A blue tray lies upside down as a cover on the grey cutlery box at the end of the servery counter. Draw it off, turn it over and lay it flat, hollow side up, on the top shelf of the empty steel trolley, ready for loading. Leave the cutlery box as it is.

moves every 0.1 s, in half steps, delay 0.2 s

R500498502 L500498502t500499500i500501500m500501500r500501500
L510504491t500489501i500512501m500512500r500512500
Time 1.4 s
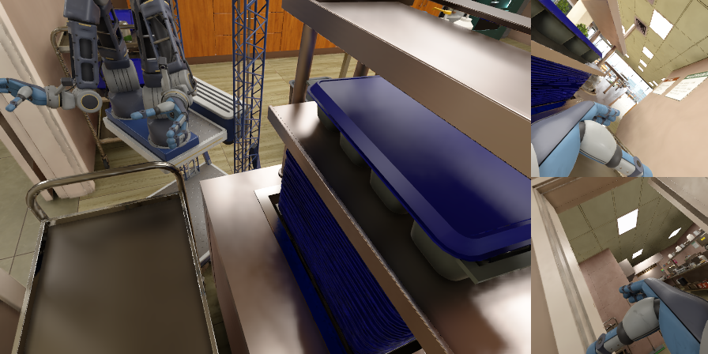C544 R335597409472488405414458531081t513490603i518589604m503590605r489590602e379545483 L449585371449492414415491551081t513510603i518411604m503411605r489410602e420539480

L525512475502498496500i500514501r500512500
L544522458506498494500t500486500i500513500m500512500r500511500
L561530443510496491500t500497500i500499500m500501500r500506500
L571530438511496487500t500486500i500506500m500504500r500507500
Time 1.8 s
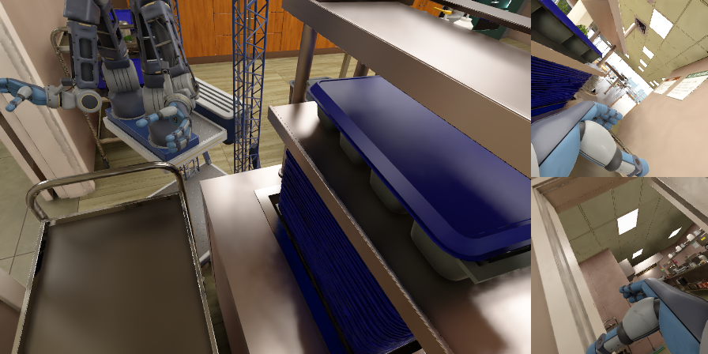C544 R335597409472488405414458531081t513490603i518589604m503590605r489590602e378545484 L454588366450495414414492550062t513499604i518425605m503422605r489422602e422539471

L577524440513494483500t500496500i500504500m500505500
L581512449517490481500i500504500m500505500
L584496459521486479500t500497500i500502500m500501500
L576482470523486479500t500501500i500501500m500502500
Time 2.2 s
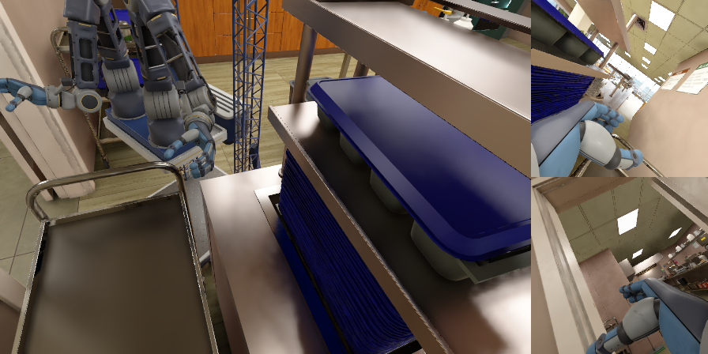C544 R335597409472488405414458530081t513490603i518589604m503590605r489590602e378545484 L471594352454510412411497546050t513491604i518429605m503427605r490428602e428541454

L567478478525484479500
L559476487525482479500
L554474491523482479500
L548472493523482479500
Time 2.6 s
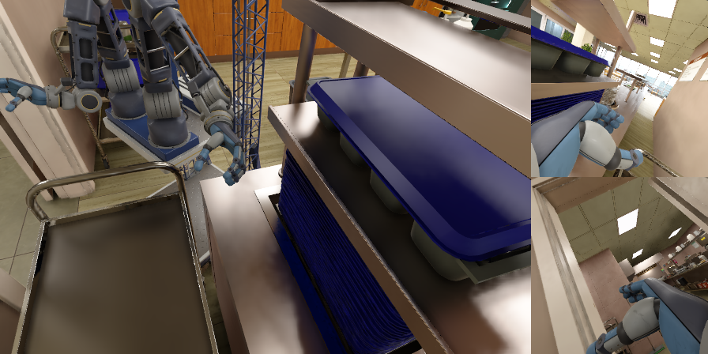C544 R335597409472488405414458531081t513490603i518589604m503590605r489590602e378545484 L487591346468533411407505535049t513492604i518430605m503429605r490429602e429542451

L544472494523480477500
L542472496521480477500
L540472496521480479500
L540472498521480479500
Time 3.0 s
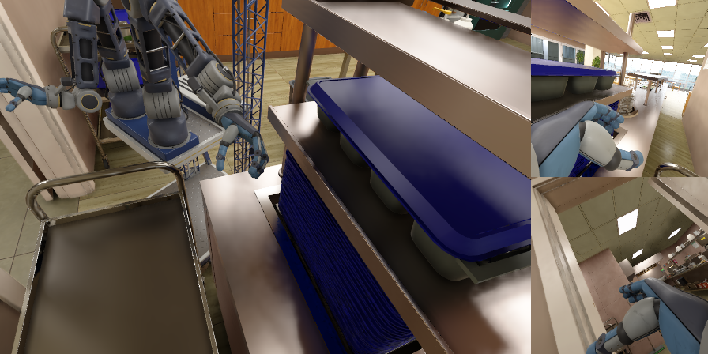C544 R335597409472488405414458531081t513490603i518589604m503590605r489590602e378545484 L499585345491554416404517522050t513492604i518430605m503429605r490429602e429542450

L538472498521480479500
L536472498521480479500
L536472500521480479500
L536472500521480477500
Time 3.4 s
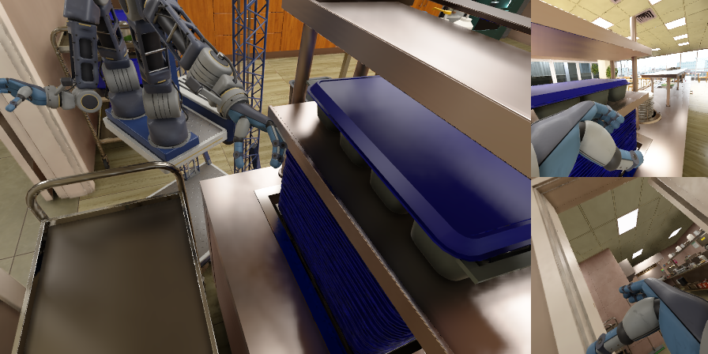C544 R335597409472488405414458531081t513490603i518589604m503590605r489590602e378545484 L507580344512567427405530511050t513492604i518430605m503429605r490429602e428543447

L534472500521478477500
L532476498519478477500
L532476498519480477500e504514468
L532478500519480477500
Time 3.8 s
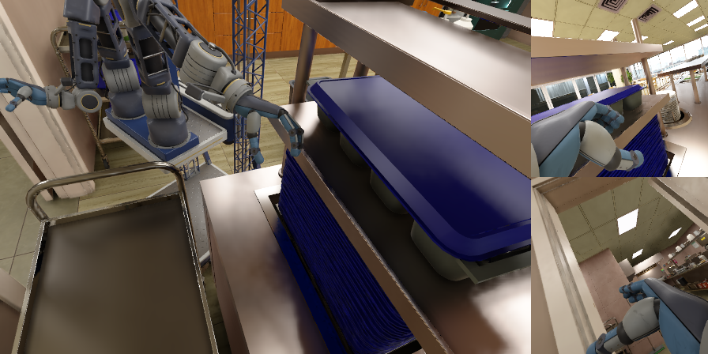C544 R335597409472488405414458531081t513490603i518589604m503590605r489590602e378545484 L515575344535573441411545502050t513492604i518430605m503429605r490429602e428545440

L534480502519478477500
L532482500517478477500
L532484504517478477500
L534486504517478477500
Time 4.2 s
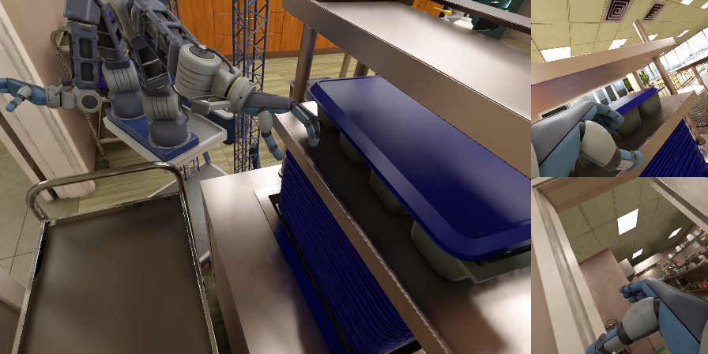C544 R335597409472488405414458531081t513490603i518589604m503590605r489590602e378545484 L523571344556572459420560496050t513492604i518430605m503429605r490429602e429549432

L538488506517478475500
L540492508517478475500
L543494512515478475500
L547498513515478477500
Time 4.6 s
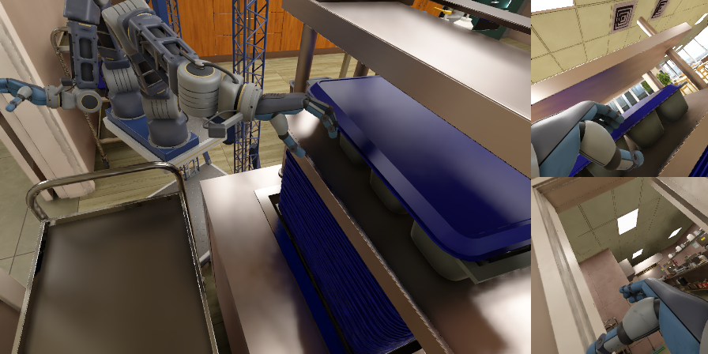C544 R335597409472488405414458530081t513490603i518589604m503590605r489590602e378545484 L532569346574564479433574492050t513492604i518430605m503429605r490429602e430555422

L549500515517478477500
L543500514515482479500
L531500510511486483500
L519498509505490490500
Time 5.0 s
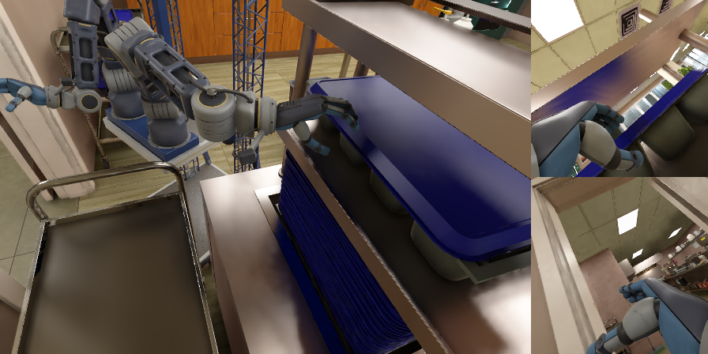C544 R335597409472488405414458531081t513490603i518589604m503590605r489590602e378545484 L542569349585553498447585493050t513492604i518430605m503429605r490429602e433563412

L510498507502496496500
hold
L502500504500500500500
hold
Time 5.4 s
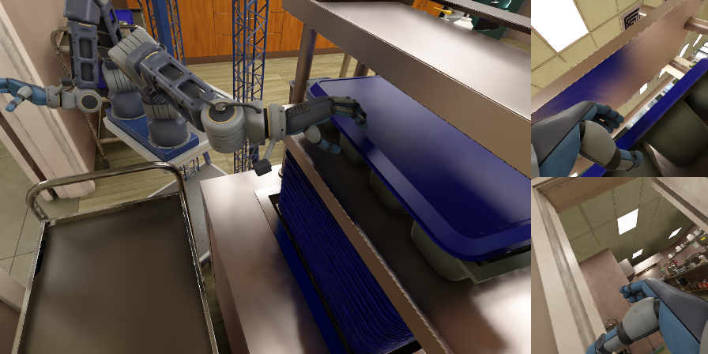C544 R335597409472488405414458531081t513490603i518589604m503590605r489590602e378545484 L544569350586550502450586493050t513492604i518430605m503429605r490429602e435566410

L500498502
hold
L504498504
L512502505
L520504505
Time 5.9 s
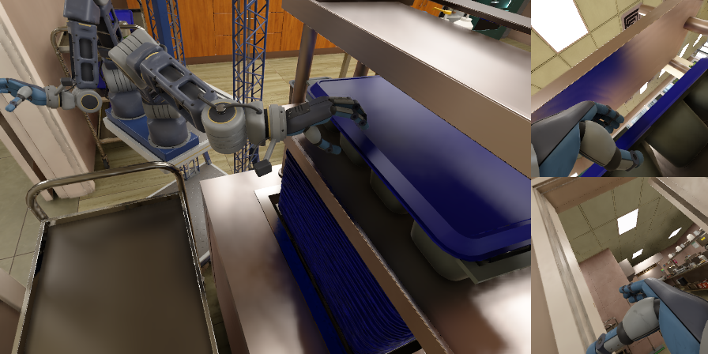C544 R335597409472488405414458531081t513490603i518589604m503590605r489590602e378545484 L544569350586550502450586493050t513492604i518430605m503429605r490429602e435566410

L526506505
L530510506
L530514506
L522514505
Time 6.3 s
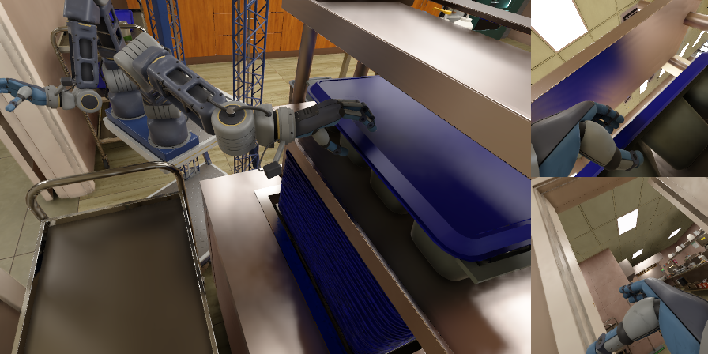C544 R335597409472488405414458531081t513490603i518589604m503590605r489590602e378545484 L549571350586550502450586493050t513492604i518430605m503429605r490429602e439569408

L510516503
L502512502
Li500501500
L502508504m500503500
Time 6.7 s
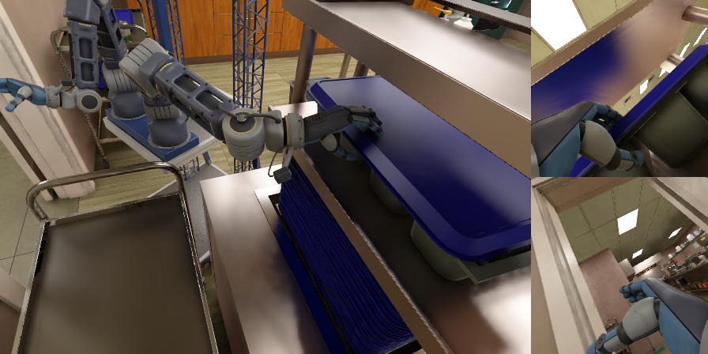C544 R335597409472488405414458531081t513490603i518589604m503590605r489590602e378545484 L552573351587550502451587493052t513492604i518428605m503427605r489427602e440570407

Lm500504500r500502500
Li500504500m500505500r500503500
Lr500504500
Li500505500m500506500
Lm500507500
L494506498i500505500r500505500
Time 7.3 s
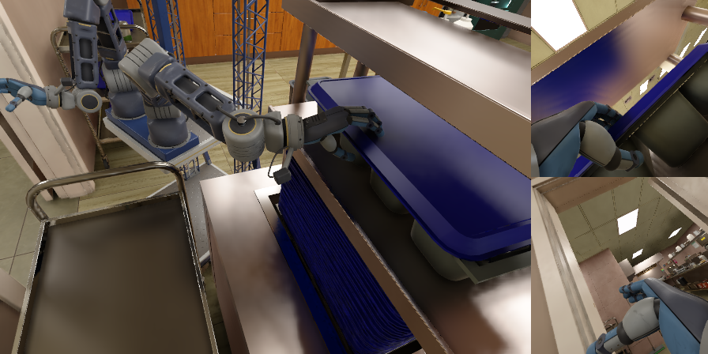C544 R335597409472488405414458531081t513490603i518589604m503590605r489590602e378545484 L552573351587549502451587493052t513492604i518427605m504427605r490427602e440570407

L480506495i500506500m500507499
L463506488m500508499
L451506485m500509499r500505500
L443506483i500506500r500505500
L441506481i499507500m500509499r500506500
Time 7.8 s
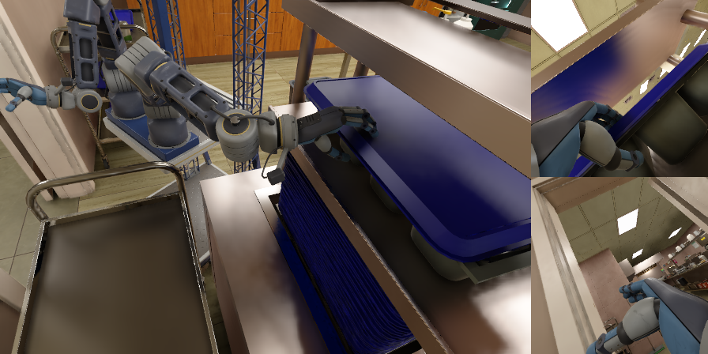C544 R335597409472488405414458531081t513490603i518589604m503590605r489590602e378545484 L545573349587549502451587493052t513492604i518428605m503427605r489428602e436569407

L449508483
L459508486m500509499r500505499e482494503
L474502493502498492500e488502497
L492490500505494478500e489516483
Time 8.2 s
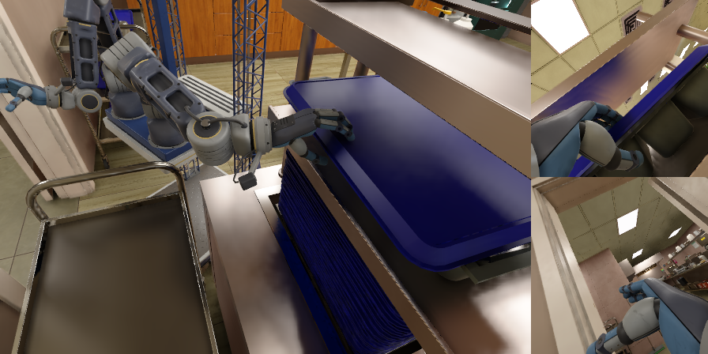C544 R335597409472488405414458531081t513490603i518589604m503590605r489590602e378545484 L536573346587549502451587493051t513492604i517429605m503428605r489429602e430567408

R502498502 L502486504506492472500i500505500
L504490506505494474500i501501500r500499500
L504494506503496482500i501496500m500496500r500496501
R500498504 L504496506501498490500m500494501
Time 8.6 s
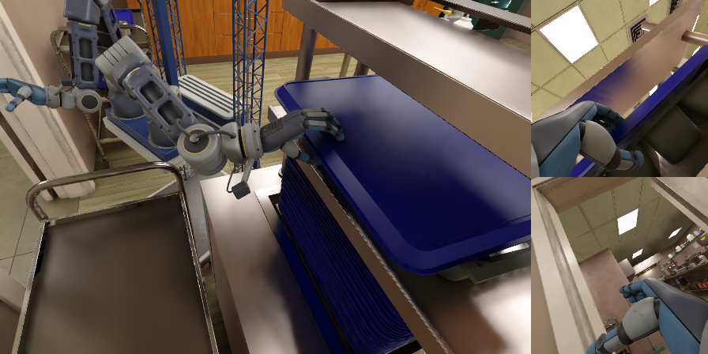C544 R335597409472488405414458531081t513490603i518589604m503590605r489590602e379545484 L534571345593535507465594494044t513492604i517435605m503436604r489433601e428571404

Li500496500m500494501
L500498504
hold
Lm500499500
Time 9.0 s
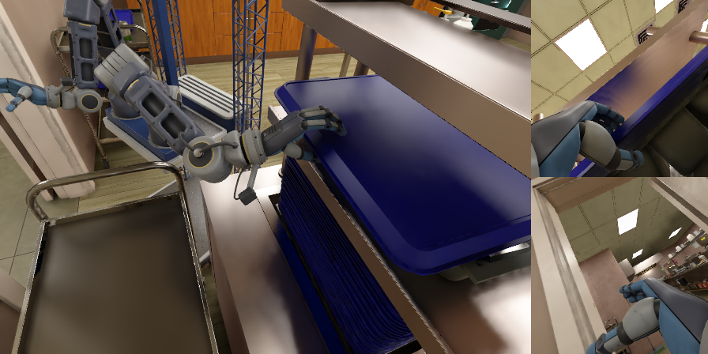C544 R335597409472488405414458531081t513490603i518589604m503590605r489590602e378545484 L535570346595529508472596495049t513492604i518430605m503430605r489429602e428572403

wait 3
L500496506
hold
hold
L502498504500498496500t500499500i500501500m500501500r500501500
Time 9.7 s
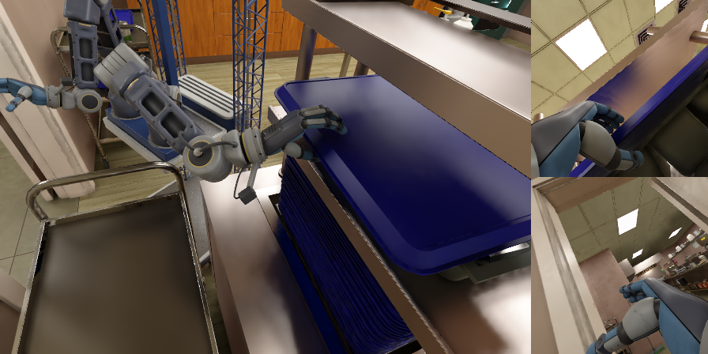C544 R335597409472488405414458531081t513490603i518589604m503590605r489590602e378545484 L535570346595529508472596495050t513492604i518430605m503429605r489429602e428572403

L504496506503496486500t500495500i500505500m500505500r500505500
L506496508505494476500
L509498510506492472500t500495500i500505500m500505500r500505500
L509498510506492470500t500496500i500505500m500505500r500505500
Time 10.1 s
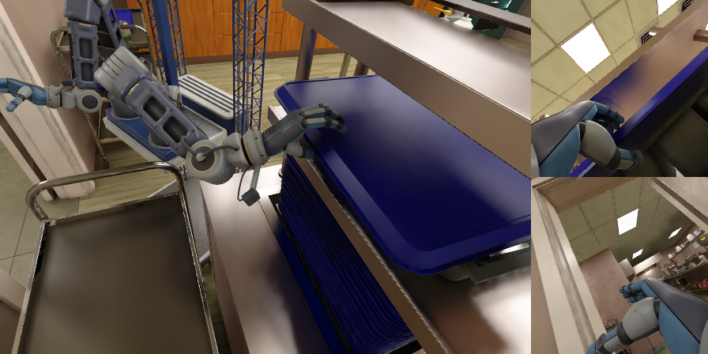C544 R335597409472488405414458531081t513490603i518589604m503590605r489590602e378545484 L536570347598519511481598496043t513489605i518433605m503433605r489433602e428575400

L509498510504492468500t500496500i500505500m500505500r500506500
L509498510504492468500t500496500i500505500m500505500r500506500
L511498511506492470500t500496500i500505500m500505500r500506500
L509498512506492470500t500496500i500505500m500505500r500506500
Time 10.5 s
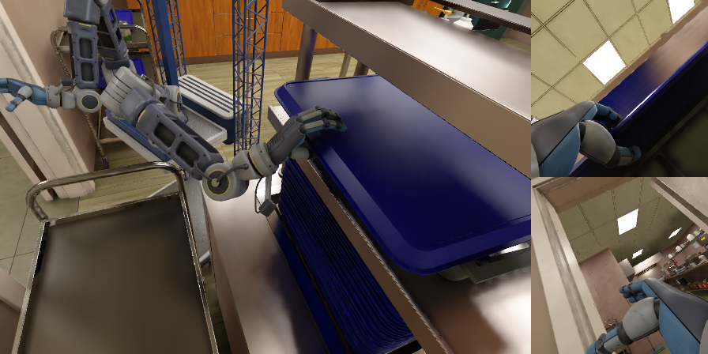C544 R335597409472488405414458531081t513490603i518589604m503590605r489590602e378545484 L538569349598495518505600500033t513484605i518439605m503439605r489439602e431585395

L509500510505494474500t500496500i500505500m500505500r500506500
L506500508505494478500t500496500i500505500m500506500r500506500
L504498506503496486500t500495500i500505500m500506500r500506500
Lt499495500i500505500m500506500r500506500
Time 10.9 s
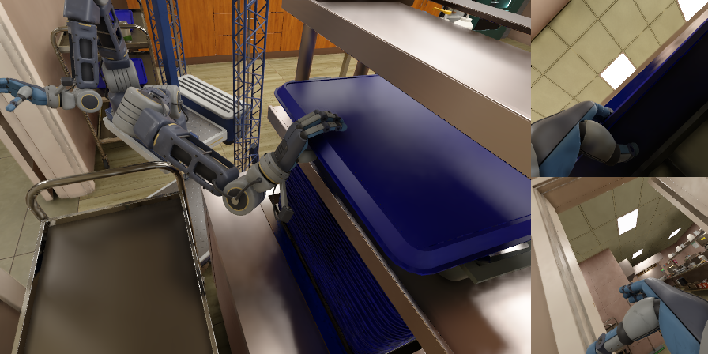C544 R335597409472488405414458531081t513490603i518589604m503590605r489590602e378545484 L539568350594475522525597506022t513480605i518445605m503445606r489447603e436593391

Lt499495500i500506500m500506500r500506500
Lt500497500i500506500m500506500r500506500
Lt500500499i500506500m500506500r500506499
Li500506500m500506500r500502499
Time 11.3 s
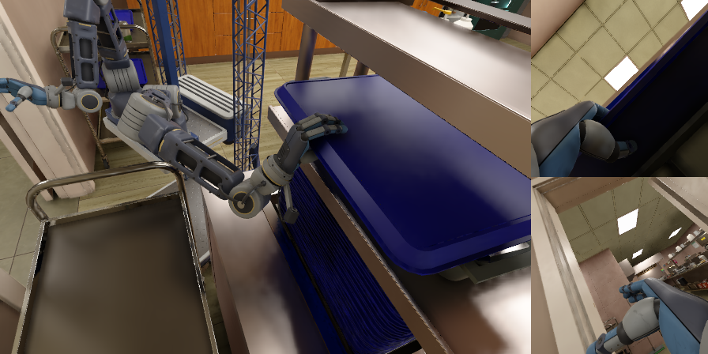C544 R335597409472488405414458531081t513490603i518589604m503590605r489590602e378545484 L539568350594473522527596506010t513476605i518453606m503454606r489454603e437594391

Lt500491498i500504498m500502498r501503499
Lt502478494i499509495m500504497r501504498
Lt503468487i499514492m501506495r501505498
Lt504468485i499516492m501508495r501506497
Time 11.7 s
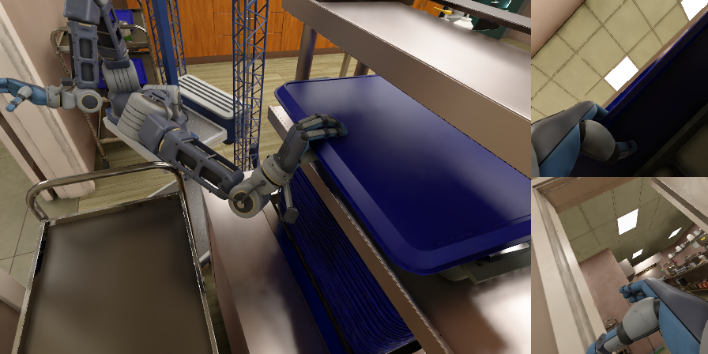C544 R335597409472488405414458531081t513490603i518589604m503590605r489590602e378545484 L540568350594473522527596506006t513474604i517456605m503455605r489455603e437594391

Lt504468485i500517492m501510495
Lr501507497
hold
Lt504469485
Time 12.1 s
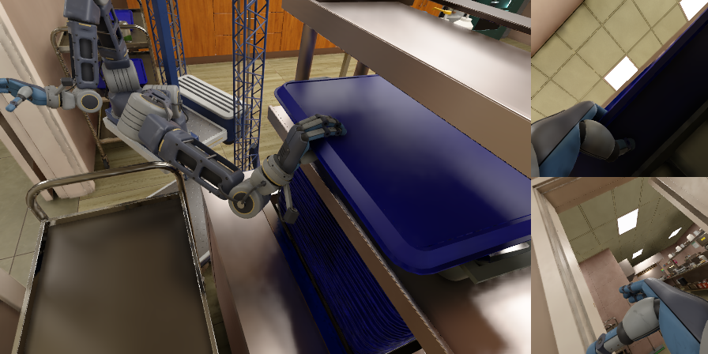C544 R335597409472488405414458531081t513490603i518589604m503590605r489590602e378545484 L540568350594473522526596507005t513473604i517456605m504455605r489455603e437594391

hold
L500494502
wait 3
L498482504502500496500
L496466504506500492500
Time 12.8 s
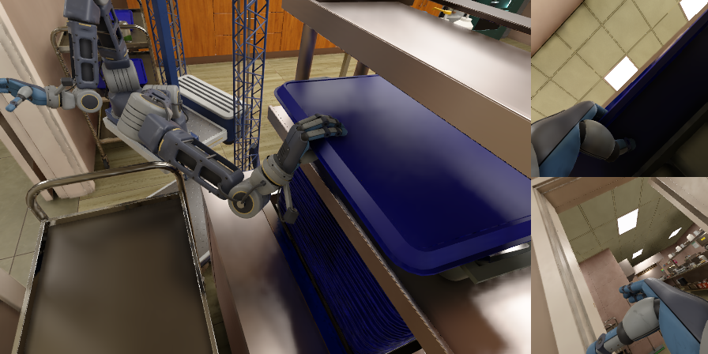C544 R335597409472488405414458531081t513490603i518589604m503590605r489590602e378545484 L540568350594473522526596507005t513473604i517456605m504456605r489455603e437594391

L490450503509500487500
L482440499509502489500
L470436498
L462440496t504466484i499515493m500507496r501505498
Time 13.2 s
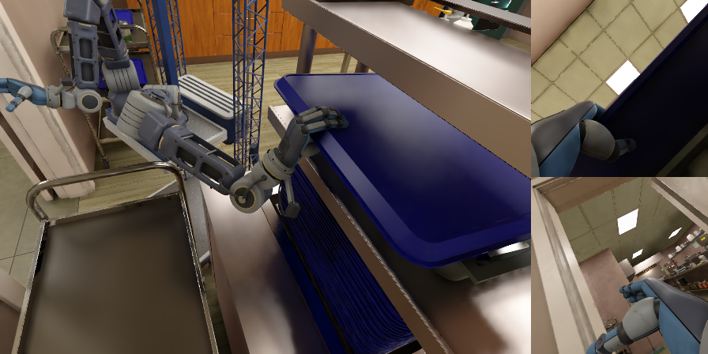C544 R335597409472488405414458531081t513490603i518589604m503590605r489590602e378545484 L537559350592467520531594512006t513476605i517457605m504457605r489456602e436591392

L466452496
L474466499500498496500
L486480503i498513493r501508496
L496490502
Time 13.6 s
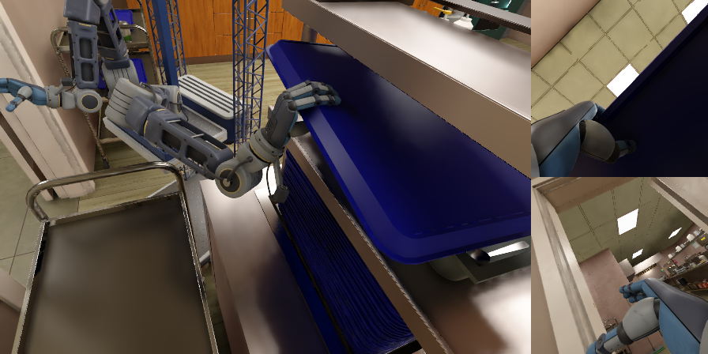C544 R335597409472488405414458531081t513490603i518589604m503590605r489590602e378545484 L531551348593468520530595512006t512476604i518457605m505456606r489454604e430585394

hold
L502494504502500492500t506466484i497512494r501509496
hold
L496494504
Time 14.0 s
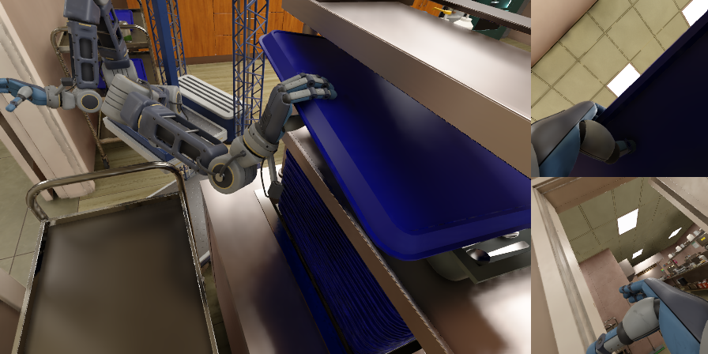C544 R335597409472488405414458531081t513490603i518589604m503590605r489590602e378545484 L530549348593468521530595512006t512476604i520457604m505456606r489454604e430585394

L476486499496500492500
L454474493490500495500
L429462488486500497500
L411454485486500499500i497513494r502509495
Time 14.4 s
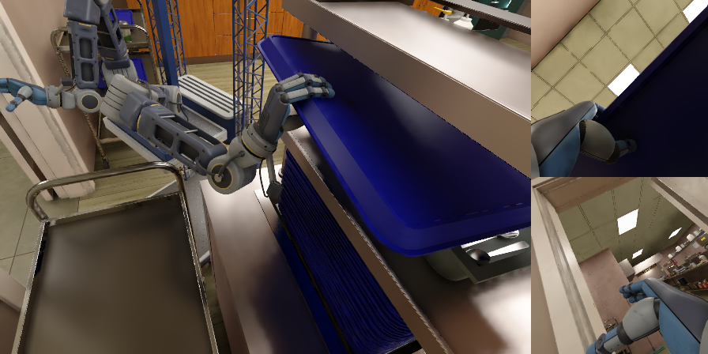C544 R335597409472488405414458531081t513490603i518589604m503590605r489590602e378545484 L525547347592468522530595509006t513475604i519456604m505456605r488455603e427584394

L403452483486498501500
L403452485488498503500
L403452485490500505500
L401450489490502509500
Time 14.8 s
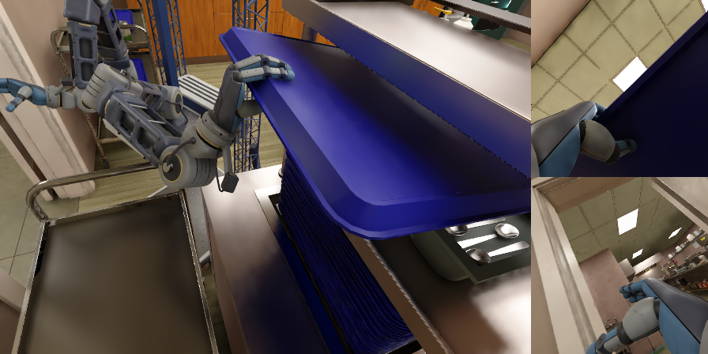C544 R335597409472488405414458531081t513490603i518589604m503590605r489590602e378545484 L504539343594476526526597498006t513476604i522458604m505457605r489455603e417579397

L401452493493502514500
L404458499493502520500t507465484i494511495
L418472505495502526500
L434486510498504530500
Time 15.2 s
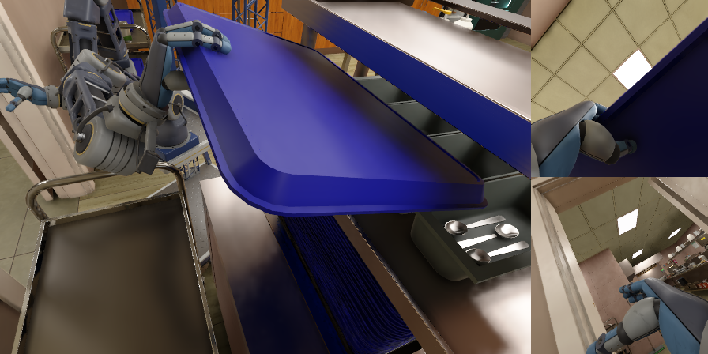C544 R335597409472488405414458531081t513490603i518589604m503590605r489590602e378545484 L485531340596489526514599492006t512476604i522458604m505457605r489455603e407573402

L455500511498504530500
L470510510496504530500
L482520509498504532500i501514494r501505498
L489526511498504532500
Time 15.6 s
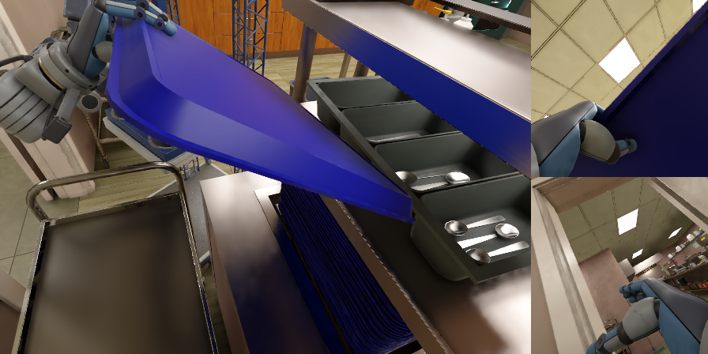C544 R335597409472488405414458531081t513490603i518589604m503590605r489590602e378545484 L472531342596515523487598489006t514476604i515456605m504458605r489459601e403568407

L493530510496504532500
L497534510496504532500
L500536508496504532500
L501538510494504532500t502466484i498515493
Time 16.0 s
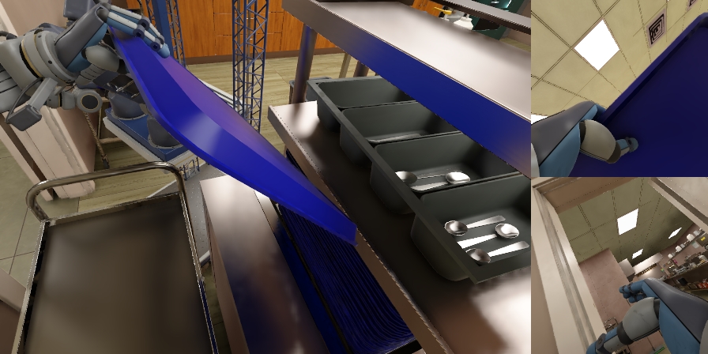C544 R335597409472488405414458531081t513490603i518589604m503590605r489590602e378545484 L469540343587545519457589486006t516476604i518456605m504458604r490460601e403565410

L501542510494504532500
L501542510494502532500
L500544506494502534500
L500544506492502535500
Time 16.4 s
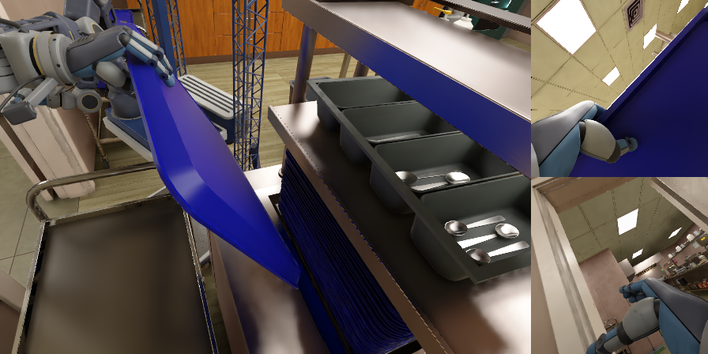C544 R335597409472488405414458531081t513490603i518589604m503590605r489590602e378545484 L469550344574565514436576484006t515475604i518455605m504458605r489460601e405562413

L500546506492500535500
L500546506492500535500
L500548504492502535500
L498548502492500536500
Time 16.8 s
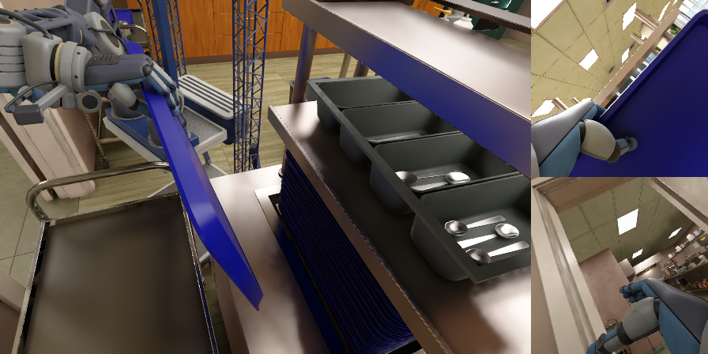C544 R335597409472488405414458531081t513490603i518589604m503590605r489590602e378545484 L469563345551586509416551481005t515474604i518455605m504458605r490460601e409560415

L498548500492500536500t501468485i499517492
L500548500492500535500
L500548498492500536500
L500550498490498537500
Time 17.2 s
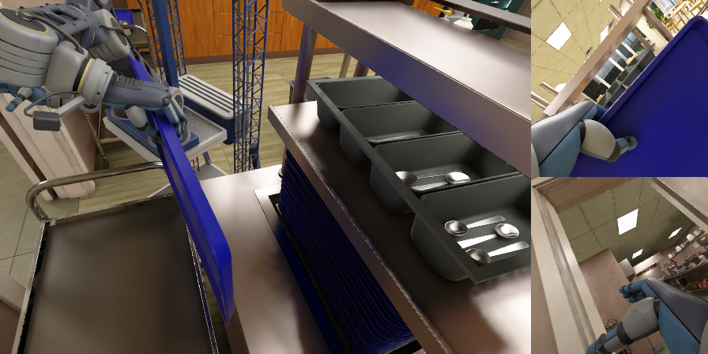C544 R335597409472488405414458531081t513490603i518589604m503590605r489590602e378545484 L468576344526597503406526479004t516473604i517454605m504457605r490461601e413558417

L498550496490498537500t499469485i500519491r501501500e538494506
L498550496490498537500e538496506
L498550496490498537500e532498504
L494552496490498537500e528498502
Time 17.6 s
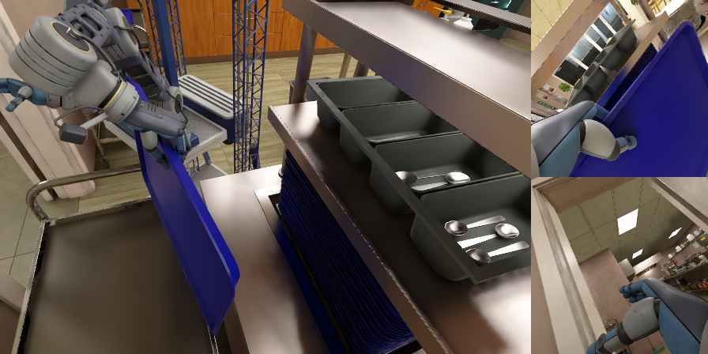C544 R335597409472488405414458531081t513490603i518589604m503590605r489590602e378545484 L467588343498600496403497476004t516472604i517454606m504458605r490461601e421557418

L494552496490498539500e526498503
L494554498490498539500e526498503
L492558498490498537500e528498502
L490560499490496537500e528500502
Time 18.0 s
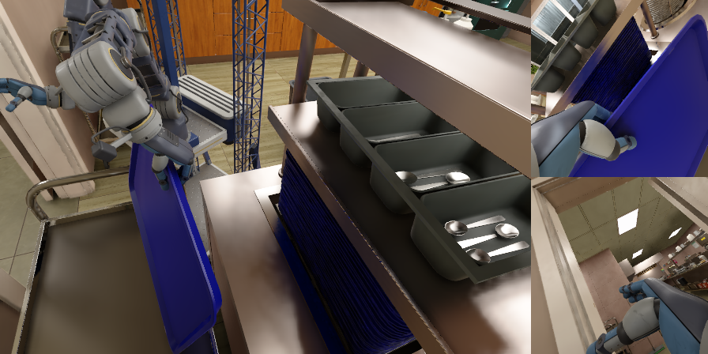C544 R335597409472488405414458531081t513490603i518589604m503590605r489590602e378545484 L464600341475596490407473476004t515472604i517454606m504457605r491460601e426557419

L488560499488496539500t498469484m500508495r500501499e530500502
L488562499488496539500e530502502
L486564501488496539500e530504502
L482568503486496539500e532504500
